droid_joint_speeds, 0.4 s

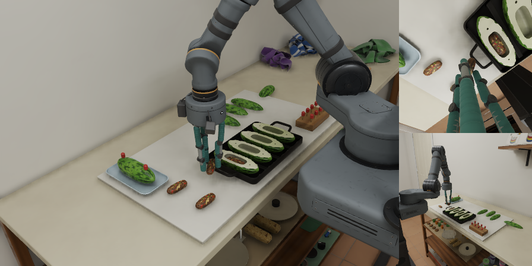R joints 33 -72 29 119 -10 37 29, 444 115 82, 0 -1 -100, 2 -100 1, 33. Torso joints 806. Base. Camera -132 727 671, 61 -61 -51, -73 -68 -6

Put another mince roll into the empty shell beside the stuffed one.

[0.23, 0.02, -0.15, 0.19, 0.03, -0.06, -0.93, 0.75, 0.000, 0.000, 0.000, 0.000]
